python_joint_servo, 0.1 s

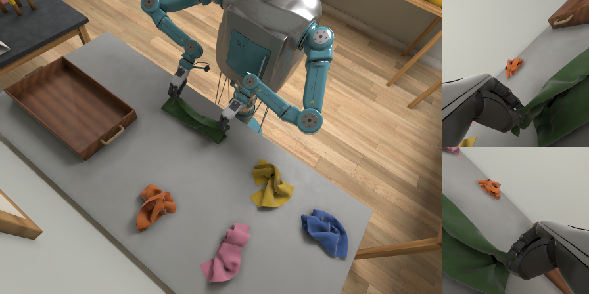R joints 61 54 -93 137 3 -81 90, 412 -174 894, 22 1 -98, 98 4 22, 0, tips 16 44 122, 21 57 124, 4 56 124. L joints 64 34 -98 133 4 -98 97, 398 95 895, 22 0 -98, -98 -1 -22, 0, tips 16 -43 123, 21 -56 125, 4 -53 124. Torso joints 327. Base. Camera 949 357 1792, -44 -20 -87, -60 79 12
right.servo_j([1.067, 0.938, -1.625, 2.383, 0.047, -1.413, 1.567])
right.gripper.move(0.000)
right.move_thumb(0.016, 0.044, 0.122)
right.move_index(0.021, 0.057, 0.124)
right.move_middle(0.004, 0.056, 0.124)
left.servo_j([1.118, 0.598, -1.706, 2.316, 0.068, -1.711, 1.699])
left.gripper.move(0.000)
left.move_thumb(0.016, -0.043, 0.123)
left.move_index(0.021, -0.056, 0.125)
left.move_middle(0.004, -0.053, 0.124)
torso.move(0.327)
base.move(0.000, 0.000, 0.000)

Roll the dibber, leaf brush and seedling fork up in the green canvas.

right.servo_j([1.025, 0.941, -1.648, 2.398, -0.017, -1.426, 1.589])
right.move_thumb(0.017, 0.050, 0.120)
right.move_index(0.021, 0.051, 0.122)
right.move_middle(0.004, 0.055, 0.124)
left.servo_j([1.088, 0.592, -1.744, 2.328, 0.009, -1.732, 1.719])
left.move_thumb(0.017, -0.053, 0.119)
left.move_index(0.020, -0.047, 0.122)
left.move_middle(0.004, -0.052, 0.123)
